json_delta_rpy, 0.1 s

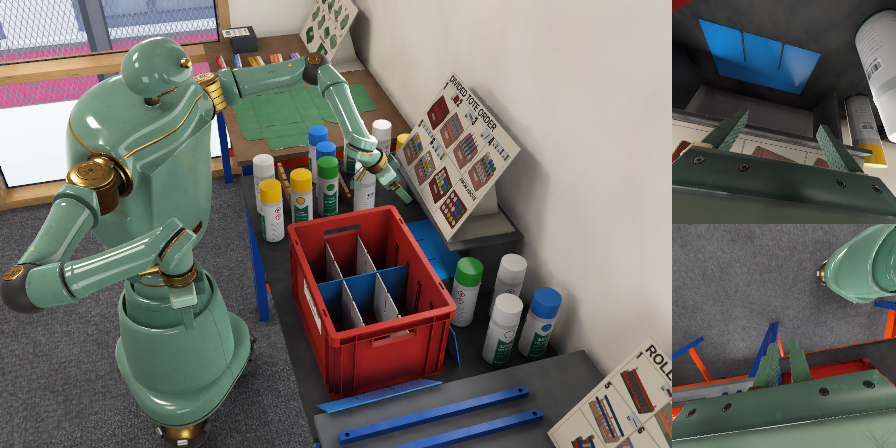R 417 -400 299, 0 0 -100, -64 77 0, 16. L 640 332 199, 45 39 -80, -65 76 0, 96. Base. Camera 1014 -1071 1264, -29 71 -64, 92 38 1

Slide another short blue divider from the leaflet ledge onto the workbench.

{"left": {"position": {"x": 2.2, "y": 2.0, "z": -21.0}, "rotation": {"roll": 0.1, "pitch": 0.1, "yaw": -0.1}}}
